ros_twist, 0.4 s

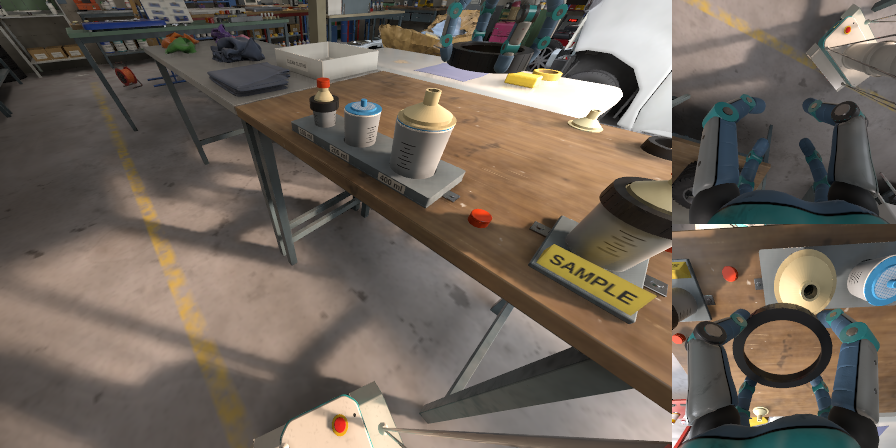R 431 -359 192, 1 0 -100, 88 -47 1, 91, tips 0 -54 124, 52 0 123, 0 51 123, -53 0 123. L 350 380 217, 0 0 -100, 0 -100 0, 58, tips 0 35 123, 35 0 123, 0 -36 123, -36 0 123. Base. Head -21 46. Camera 151 -29 249, 65 -25 -72, -36 -93 0

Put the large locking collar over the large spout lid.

right_twist: {linear: {x: 0.028, y: 0.129, z: -0.091}, angular: {x: 0.00, y: 0.00, z: 0.62}}
right_gripper: {position: 0.076}
right_thumb: {thumb_x: 0.000, thumb_y: 0.000, thumb_z: 0.000}
right_index: {index_x: 0.000, index_y: 0.000, index_z: 0.000}
right_middle: {middle_x: 0.000, middle_y: 0.000, middle_z: 0.000}
right_ring: {ring_x: 0.000, ring_y: 0.000, ring_z: 0.000}
left_twist: {linear: {x: 0.000, y: 0.000, z: 0.000}, angular: {x: 0.00, y: 0.00, z: 0.00}}
left_gripper: {position: 0.058}
left_thumb: {thumb_x: 0.000, thumb_y: 0.000, thumb_z: 0.000}
left_index: {index_x: 0.000, index_y: 0.000, index_z: 0.000}
left_middle: {middle_x: 0.000, middle_y: 0.000, middle_z: 0.000}
left_ring: {ring_x: 0.000, ring_y: 0.000, ring_z: 0.000}
cmd_vel: {linear: {x: 0.000, y: 0.000}, angular: {z: 0.000}}
head: {pan: 0.00, tilt: 0.00}
